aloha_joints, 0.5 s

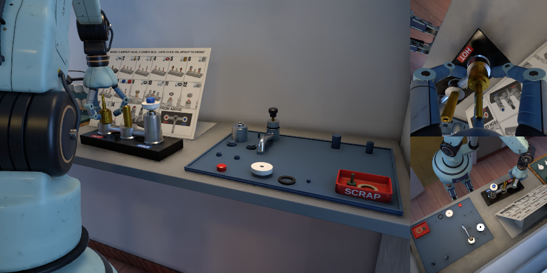R joints -38 16 103 -8 53 31, 360 281 81, 0 0 -100, 98 19 0, 47, tips 0 -31 132, 27 16 132, -27 16 132. Torso joints 193. Base. Camera -257 -404 308, 83 46 -32, 48 -88 -2
[-0.658, 0.279, 1.801, -0.144, 0.919, 0.544, 0.33, 0.000, -0.031, 0.132, 0.027, 0.016, 0.132, -0.027, 0.016, 0.132, 0.193, 0.000, 0.000, 0.000]

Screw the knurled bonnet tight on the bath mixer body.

[-0.656, 0.278, 1.802, -0.139, 0.916, -0.492, 0.33, 0.000, -0.032, 0.132, 0.027, 0.016, 0.132, -0.027, 0.016, 0.132, 0.193, 0.000, 0.000, 0.000]
